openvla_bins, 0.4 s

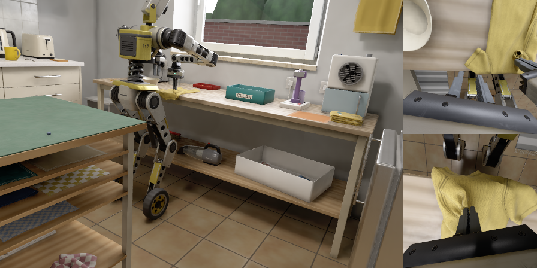R -191 -331 2172, -9 96 28, -97 -15 18, 3. L -331 -441 2226, -9 98 16, 74 17 -65, 29. Base. Camera 1121, 8 -96 -28

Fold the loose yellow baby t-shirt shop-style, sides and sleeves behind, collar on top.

125 132 129 127 127 127 13 128 127 130 133 113 124 68 128 128 128
